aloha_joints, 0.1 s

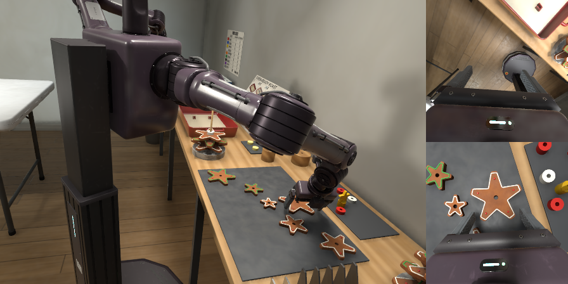R joints 86 100 -109 101 -47 17 -136, 390 -462 34, 32 35 -88, 75 -67 0, 100. L joints -2 129 2 117 -70 34 127, 384 402 255, 0 0 -100, 5 -100 0, 110. Torso joints 767. Base. Camera -368 -758 555, 66 64 -40, 72 -68 10
[-0.029, 2.251, 0.036, 2.033, -1.223, 0.595, 2.210, 1.00, 1.496, 1.749, -1.909, 1.758, -0.827, 0.301, -2.378, 0.91, 0.767, 0.000, 0.000, 0.000]

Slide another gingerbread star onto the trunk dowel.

[-0.030, 2.251, 0.036, 2.033, -1.223, 0.595, 2.210, 1.00, 1.488, 1.744, -1.918, 1.752, -0.809, 0.303, -2.380, 0.91, 0.767, 0.000, 0.000, 0.000]
